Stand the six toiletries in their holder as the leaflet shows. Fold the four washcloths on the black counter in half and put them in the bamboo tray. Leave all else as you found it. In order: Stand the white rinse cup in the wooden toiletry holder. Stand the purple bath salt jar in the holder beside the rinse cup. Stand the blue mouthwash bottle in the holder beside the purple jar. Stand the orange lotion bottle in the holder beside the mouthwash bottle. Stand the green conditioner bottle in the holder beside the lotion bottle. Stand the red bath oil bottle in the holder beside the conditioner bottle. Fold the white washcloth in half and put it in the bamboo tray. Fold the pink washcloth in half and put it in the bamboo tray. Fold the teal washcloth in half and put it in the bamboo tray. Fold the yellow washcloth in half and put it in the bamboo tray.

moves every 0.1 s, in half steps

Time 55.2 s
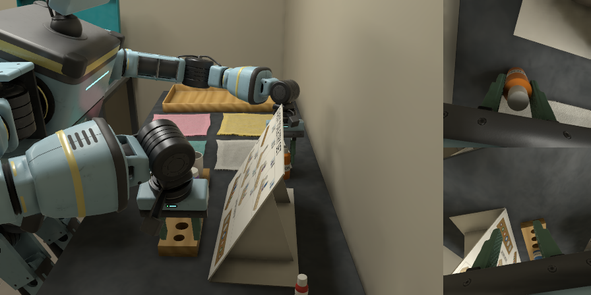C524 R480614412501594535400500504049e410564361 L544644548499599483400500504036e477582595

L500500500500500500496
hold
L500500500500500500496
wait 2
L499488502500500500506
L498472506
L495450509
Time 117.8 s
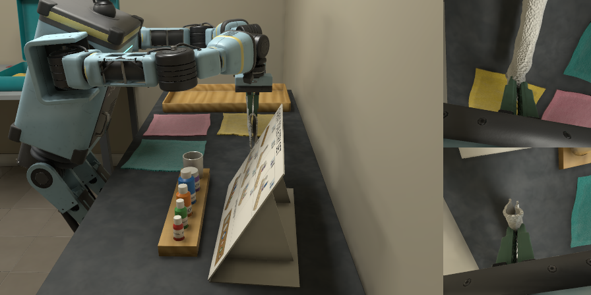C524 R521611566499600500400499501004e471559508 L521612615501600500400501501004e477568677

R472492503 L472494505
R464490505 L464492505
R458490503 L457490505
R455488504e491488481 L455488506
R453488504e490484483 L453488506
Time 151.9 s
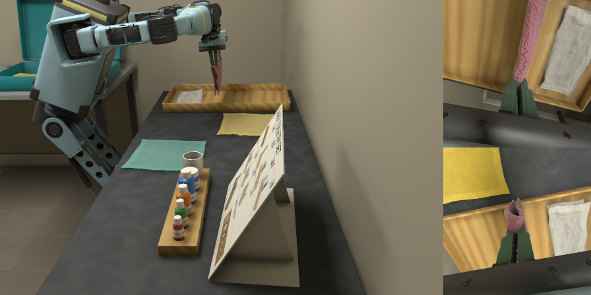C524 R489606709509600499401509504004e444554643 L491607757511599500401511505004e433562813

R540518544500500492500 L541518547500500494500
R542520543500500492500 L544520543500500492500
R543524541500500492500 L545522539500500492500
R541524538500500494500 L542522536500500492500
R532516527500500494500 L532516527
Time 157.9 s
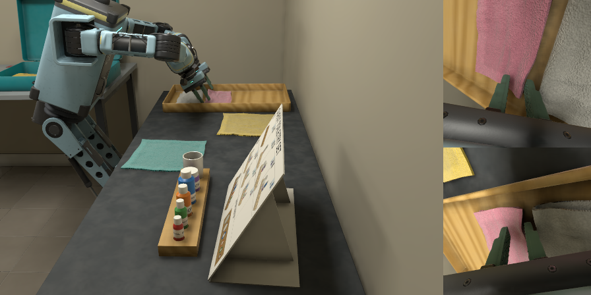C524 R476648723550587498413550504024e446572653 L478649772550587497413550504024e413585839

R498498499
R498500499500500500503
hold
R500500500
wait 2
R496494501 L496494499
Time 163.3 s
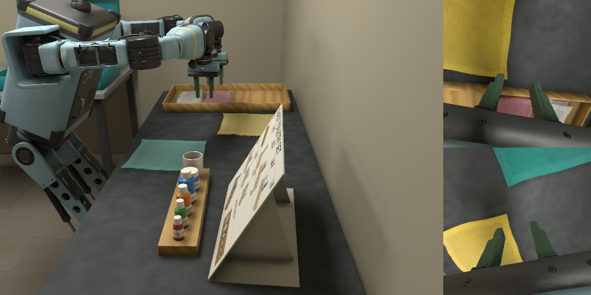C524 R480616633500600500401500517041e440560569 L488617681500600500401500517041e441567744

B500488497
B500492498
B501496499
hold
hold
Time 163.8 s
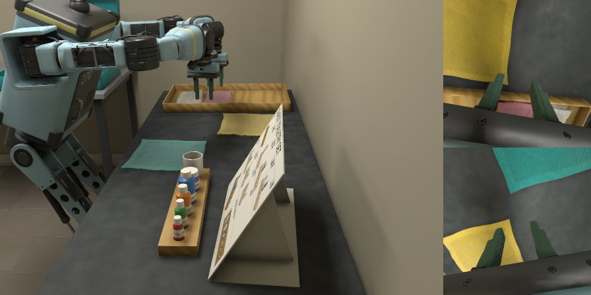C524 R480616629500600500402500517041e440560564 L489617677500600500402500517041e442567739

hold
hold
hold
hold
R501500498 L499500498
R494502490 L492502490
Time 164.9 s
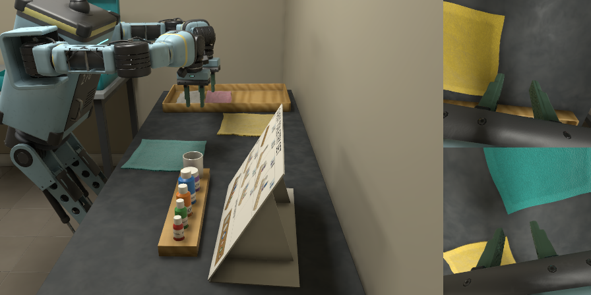C524 R471619615501600500401501516041e436561549 L479620662501600500401501516041e444569733

R456516426 L451516429499498502500e514506456
R456516426499498502500 L454516427e515504452
R456516426 L454516427
R456518426 L452516427
R458514426500498500500 L454514427500498500500
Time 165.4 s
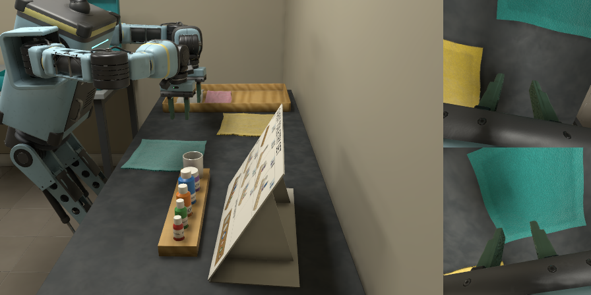C524 R459624594500600500401501515041e425563529 L466624643501600500401501515041e448571720

R456518426e444502433 L454516427
R456518426 L454516427
R456516426 L454516427
R457516428499498502500 L453518431499498502500
R462514434 L458512435
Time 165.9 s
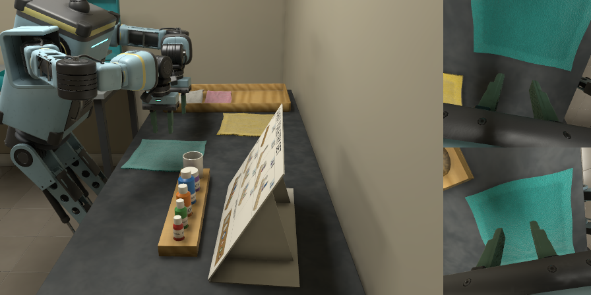C524 R447628575500600500401500514041e408565512 L453628623500600500401500514041e449575702

R470512450 L470510452
R481506470 L481506470
R493502488500500500500 L493502488
R499500498
L500500500
hold
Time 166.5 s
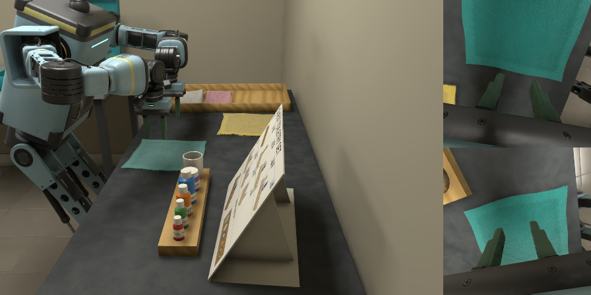C524 R443629569500600500401500513041e400566506 L450629617500600500401500514041e448576695

R500502500 L500502500
R502510499 L500510500
R502520499 L502520501500498500500e500504500
R504536499500498500500 L502536499e498512499
R504550499 L502552499e496524499
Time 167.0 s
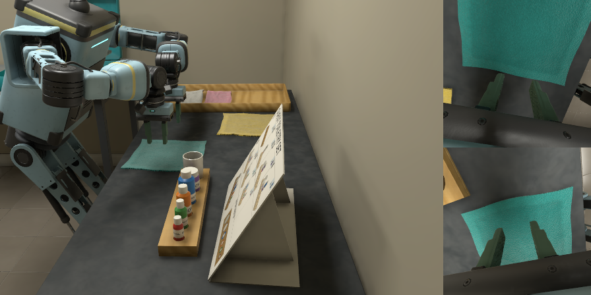C524 R444635569500600500401500513041e400568507 L450635617500600500401500513041e448577695

R506558500500498500500 L502560499500498500500e494530498
R506562500502498501500 L502562499
R504558501 L502560499
R500554500e507516506 L500556500
R500542500 L500542500
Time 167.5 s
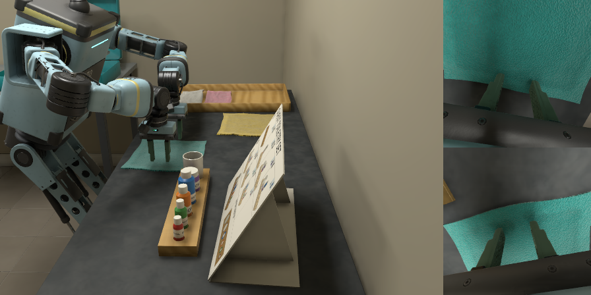C524 R445651569499600500401499512041e402574508 L450651617500600500401500512041e446586694

R502526501 L500526500
R500512500 L500512500
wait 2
R500500500
hold
R500502500 L500502500
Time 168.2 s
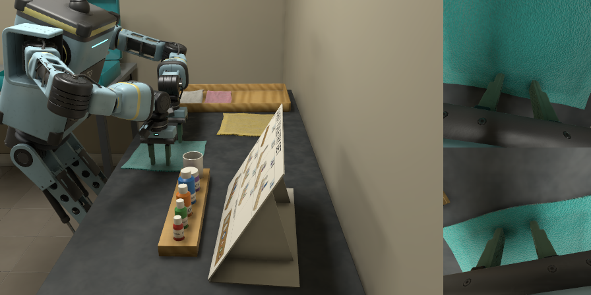C524 R445653569500600500401500512041e403575509 L451654617500600500401500512041e446588694

R500506500 L500506500
R500508500 L500508500
R500506500 L500508500
R500506500 L500506500
R500508500 L500508500
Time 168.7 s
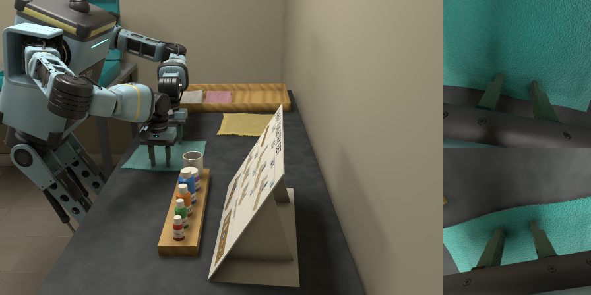C524 R445655569500600500401500512041e403576509 L451655617500600500401500512041e445589694

R500508500
hold
L500508500
R500506500
hold
L500506500
hold
hold
hold
hold
R500506500500500500500
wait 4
R500506500500500500497 L500506500500498500496
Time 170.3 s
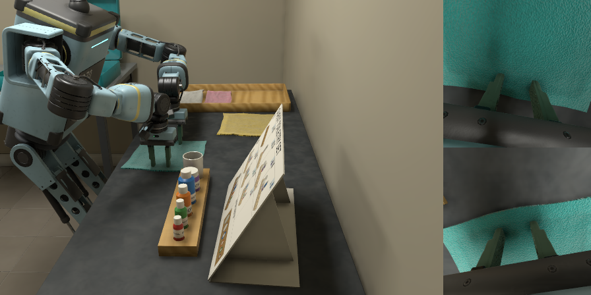C524 R445655569500600500401500512040e403576509 L451655617500600500401500512041e445589694

hold
hold
L502508501
R500506500500500500495 L502508501500500500496
hold
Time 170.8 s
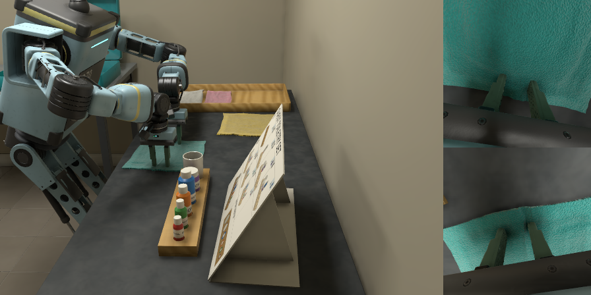C524 R445655569501600500401501512034e403576509 L451655617501600500401501511035e445589694

L500506500
R500508500
R500508500502500501495 L500506500499500502495
R500506500 L500508500
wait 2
R500508500500500500495 L500506500500500500495
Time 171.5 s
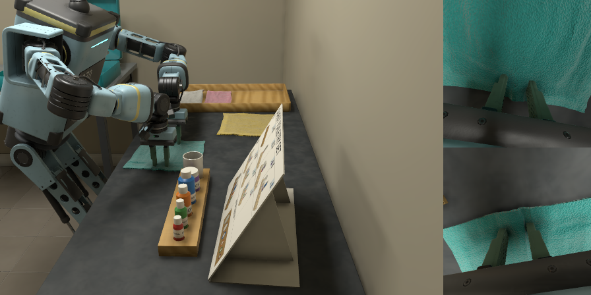C524 R445655569501600500401501512030e403576509 L451655617500600500401500511030e445589694

hold
R498506499
L500508500
R500508500499500502496 L500508500500500500495
hold
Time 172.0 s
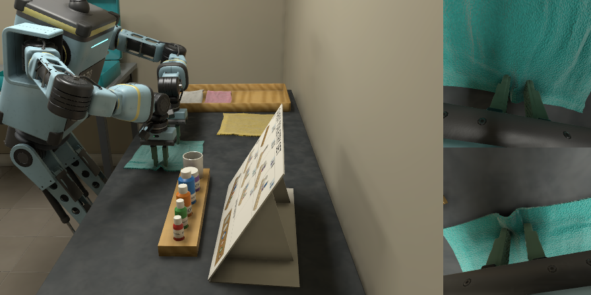C524 R445655569500600500401500512022e403576509 L451655617501600499401501511022e445589694

L500506500
hold
R500506500500500500495 L500508500501500502496
hold
L500506500500500500500
hold
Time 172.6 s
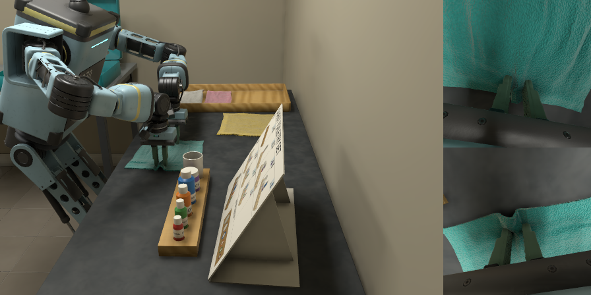C524 R445655569501600500401501512018e403576509 L451655617500600500401500511018e445589693

R498508499502500501495 L500508500500500500495
hold
R499506498
hold
R498508499499500502496 L499506502500500500495
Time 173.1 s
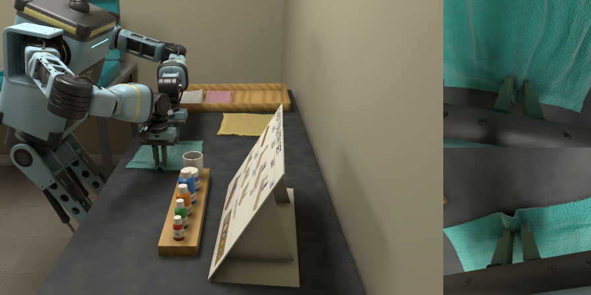C524 R445655569501600500401501512014e403576509 L451655617501600500401501511014e445589693

hold
hold
hold
R499508498500500500497 L502508501501500502497
R499508498500500500504
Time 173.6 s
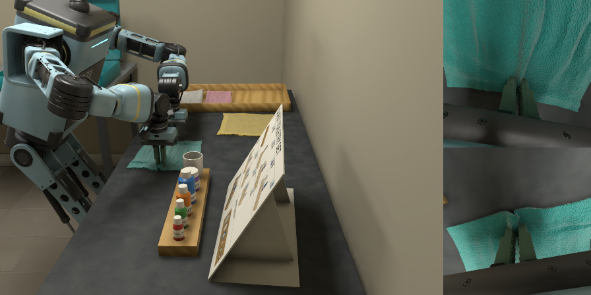C524 R445655569501600500401501512007e403576509 L451655617500600500401500511006e445589693

L500508500500500500500
R498506499499500502509
R498508499499500502492 L499508502500500500497
hold
hold
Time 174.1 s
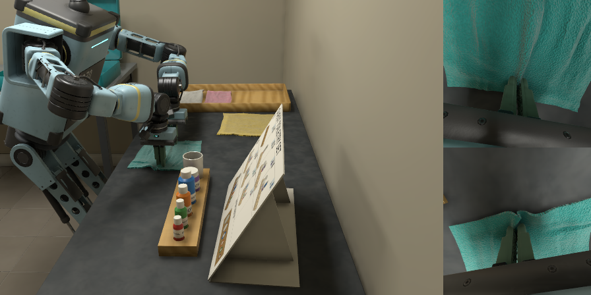C524 R445655569501600500401501511004e403576509 L451655617501600500401501512004e445589694

R499506498500500500497
hold
R499508498
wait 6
R499500498 L499500502
R499490498 L499490502
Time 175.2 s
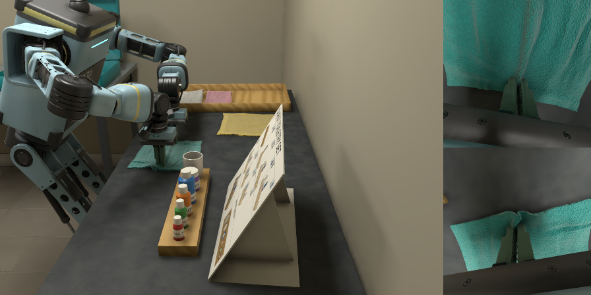C524 R445654569501600500401501511004e403576509 L450655617501600500401501512004e445589694

R501472498 L502472501
R500454500 L502454501
R500446500 L499446502
R500446500499500502500 L499444502
R500444500 L499444502
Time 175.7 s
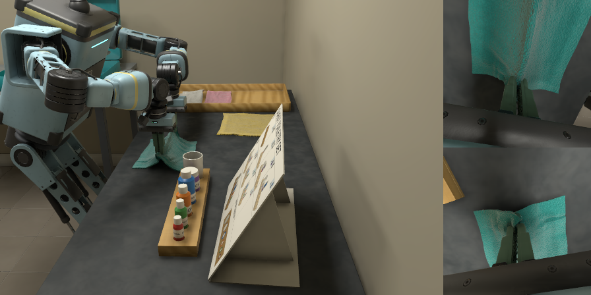C524 R445641569500600500401500511004e401571508 L451642617500600499401501511004e447584695

R500444500 L502444501501500502500
R501444498 L500444500
R501444498 L500446500
R500444500e501472498 L499446502e506464500
R500446500499502502500 L501446502
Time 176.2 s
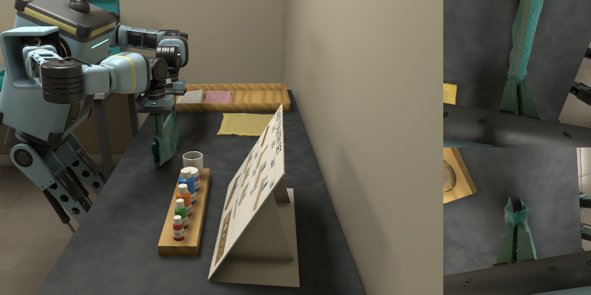C524 R445626569500600500401500511004e400565507 L451627617500600500401500512004e449575695

R503450505 L505448505
R509456511499500502500 L509454513
R517464521 L516464523
R523474531 L523474531
R529482537 L529480537
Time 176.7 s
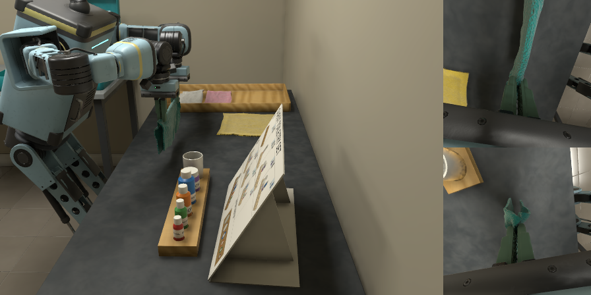C524 R449616574499600500401499512004e405561510 L455616622499600500401499511004e450569698

R532484542 L532484542
R532486544 L532488544
R532486544 L533486544
R532486542e540486542 L533486544
R534486542e536482541 L532486544
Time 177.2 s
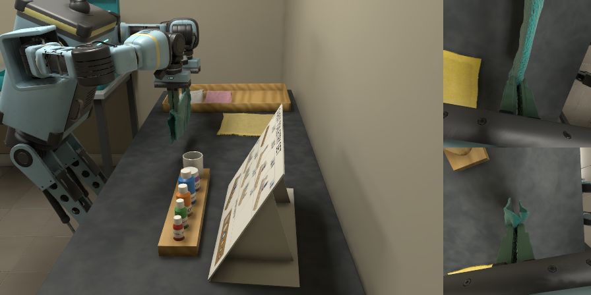C524 R458612586499600500401499512004e417558520 L464612634499600500401499512004e450568709

R533486544e535488541 L533486544
R532488544 L533486544
R530488541 L532488542
R529486537 L529486539502500499500
R521490529 L521490531
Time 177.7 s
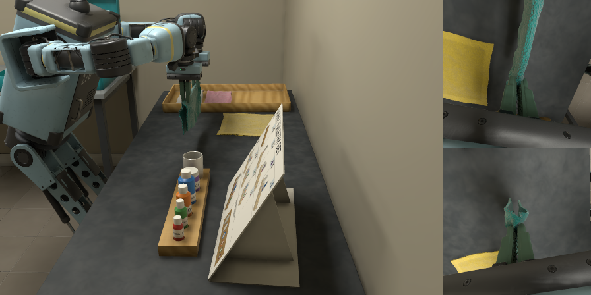C524 R467608597499600500401499512004e426556531 L472608645499600500401499511004e449566717

R514494518 L514494518
R506498508 L508498508500500500500
hold
hold
hold
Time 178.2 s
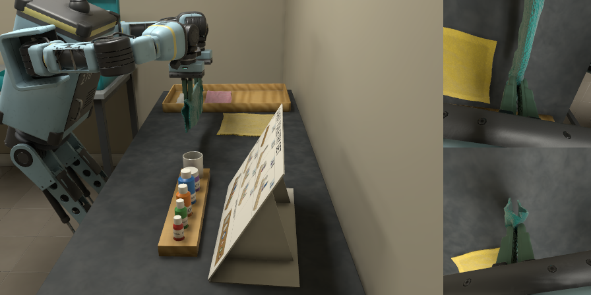C524 R468608599499600500401499512004e427556534 L474608647499600500401499511004e448565719

hold
B500501500
B501504501
B503508502
B504512503
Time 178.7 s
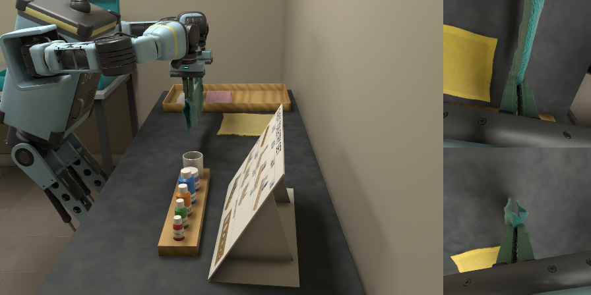C524 R469608601499600500401499511004e428556535 L474608649500600500401499511004e449565721

B505516503
L499500502 B507519504
B508523505
R502500501 B509526506
B510529506
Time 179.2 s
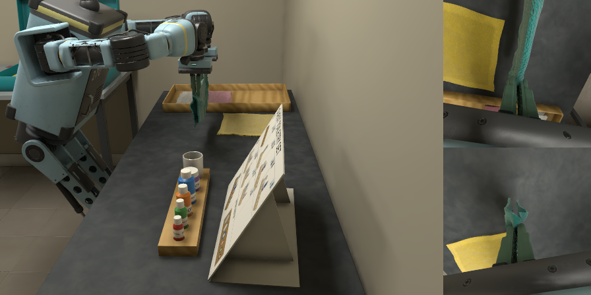C524 R475608615499600500400499510004e435556548 L479608664499600500400499509004e452565733

B511532507
B511534507
B512535508
B512536508
B512538508
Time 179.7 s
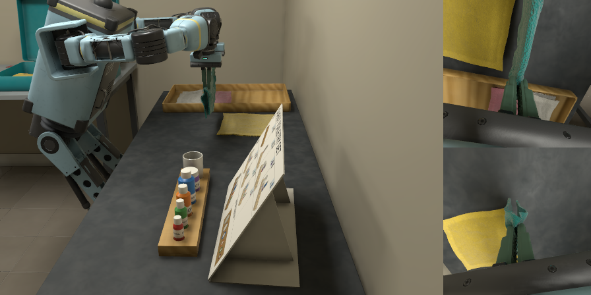C524 R483608637499600500400499507004e445556568 L486608686499600500400499507004e457565754

B513538508
B513538509
B513538509
B512537508
B512535507
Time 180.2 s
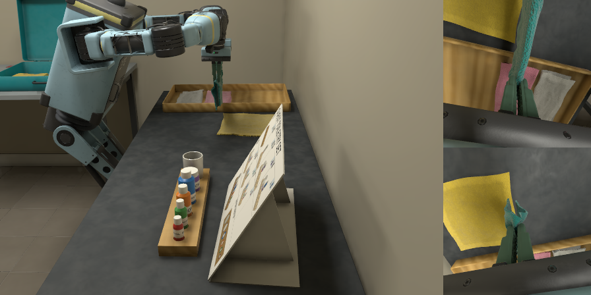C524 R492608662499600500400499504004e455556592 L493608711499600500400499503004e461565778

B511534507
B511532507
B510530507
B509527506
B508523505
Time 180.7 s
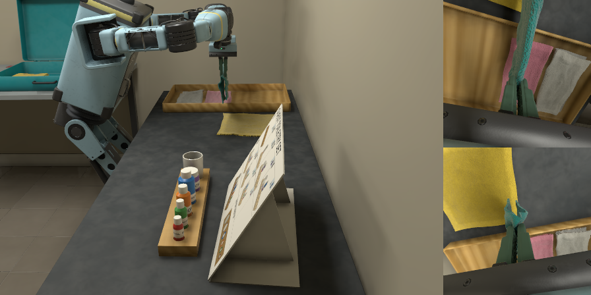C524 R498608682499600500400499501004e463556611 L498608731499600500400499501004e465565798

B507520505
B506517504
B504513503
B503509502
B502505501
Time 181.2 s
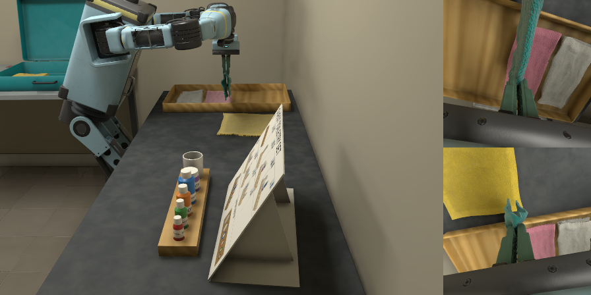C524 R500608691499600500400499500004e467556621 L500608740499600500400499500004e466565808

hold
hold
hold
hold
hold
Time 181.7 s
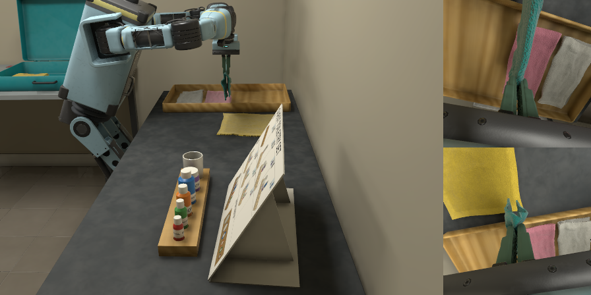C524 R500608691499600500400499500004e468556621 L500608739499600500400499500004e466565808

hold
R507500506 L507500504
R513500512501500498500 L515500512501500498500
R525500523499502496500 L529500524499502496500
R535500532500502494500 L539500531499502496500
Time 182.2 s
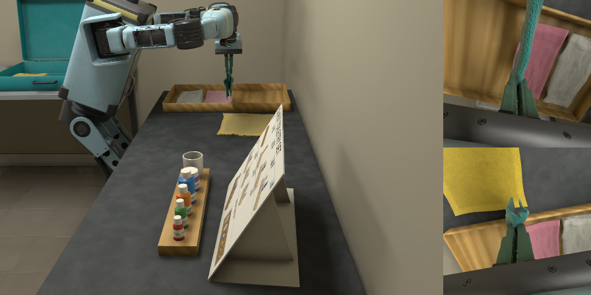C524 R504608694501600500400501501004e469556625 L504608743501600500400501501004e466565809

R542500536500502494500 L546500535500502494500
R544500537500502494500 L550500537500502494500
R545498539500502494500 L550500537500502494500
R545498539500502494500 L550500538500502492500
R543500539500502492500 L548498538500502492500
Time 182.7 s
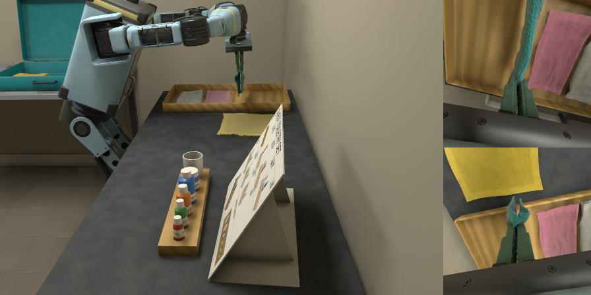C524 R516607705506600499400506504004e473555638 L517608753506600499400507503004e465565812

R543500539500502492500 L548498538500502494500
R543500539500502492500 L550500537502502494500
R544500537500502492500 L550502537500502492500e499492502
R544506537500500492500 L546506535500502492500
R542514536500500492500 L544512537500502492500
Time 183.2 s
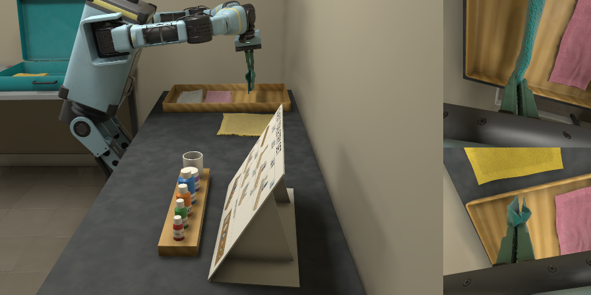C524 R528608715512599499401512505004e475556652 L530609763512599499401512505004e465564812

R537524533500500492500 L541522532500500492500
R534526528500500492500 L538526529500500492500
R526520520 L527520522500500494500
R517510513499500496500 L517512513499500496500
R509504507 L509504507
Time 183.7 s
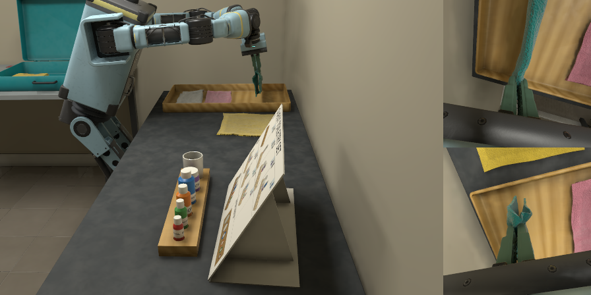C524 R535613721517599499402517505004e476559663 L538614769517599499402517505004e465567813

L503502503501500498500
hold
hold
hold
R500506500 L500504500
